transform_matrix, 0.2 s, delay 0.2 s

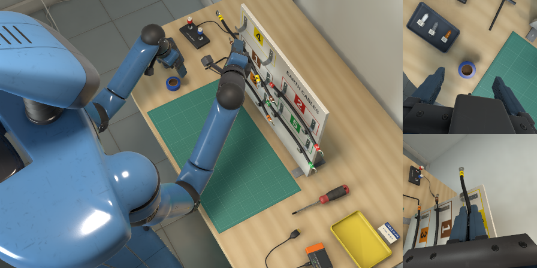R 643 76 1140, 70 68 -23, 37 -6 93, 8. L 552 307 877, 27 3 -96, 20 -98 3, 94. Base. Camera -117 -750 2544, 30 40 -86, 78 -62 -2
right matrix: -0.614 0.369 0.697 0.643 0.733 -0.061 0.678 0.076 0.293 0.927 -0.233 1.140; gripper: 0.008
left matrix: 0.942 0.200 0.271 0.552 0.200 -0.979 0.029 0.307 0.271 0.027 -0.962 0.877; gripper: 0.094
base: 0.000 0.000 0.000

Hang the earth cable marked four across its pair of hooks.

right matrix: -0.618 0.367 0.695 0.647 0.727 -0.068 0.683 0.075 0.298 0.928 -0.225 1.140; gripper: 0.000
left matrix: 0.942 0.200 0.271 0.552 0.200 -0.979 0.029 0.307 0.272 0.027 -0.962 0.877
